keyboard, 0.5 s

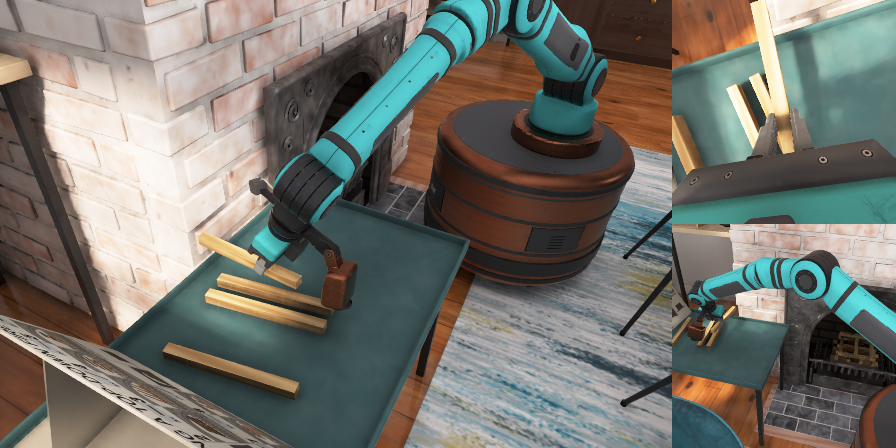R -111 586 650, -37 90 24, 51 -3 86, 19. Base. Camera 1100, 2 60 80, 100 -3 0

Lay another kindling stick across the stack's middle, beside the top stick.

> a1 w1 x9 B 14 124 0.2
